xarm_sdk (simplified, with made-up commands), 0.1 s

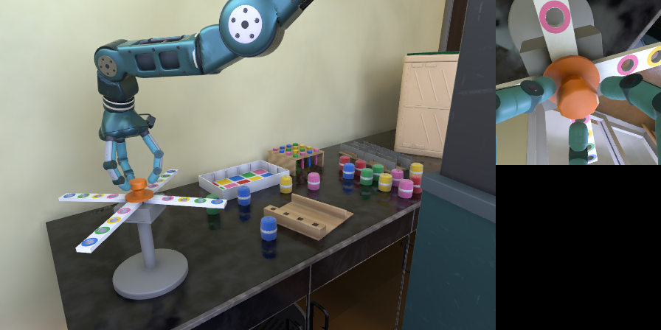R 362 428 238, -24 -10 -97, -89 -38 26, 46, tips 0 -31 152, 27 15 152, -27 16 152. Base. Camera -312 374 475, 91 -26 -32, -29 -96 -4
arm.set_servo_cartesian([362.3, 427.8, 237.6, 165.0, 0.0, -67.1])
arm.set_gripper_position(262)
arm.move_thumb(0.0, -31.1, 152.4)
arm.move_index(26.7, 15.4, 152.5)
arm.move_middle(-27.1, 15.7, 152.1)
base.move(0.0, 0.0, 0.0)

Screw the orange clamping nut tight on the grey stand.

arm.set_servo_cartesian([361.9, 427.5, 237.4, 165.0, 0.0, -67.4])
arm.set_gripper_position(256)
arm.move_thumb(0.0, -29.8, 152.5)
arm.move_index(26.4, 15.7, 152.5)
arm.move_middle(-26.6, 15.8, 152.2)
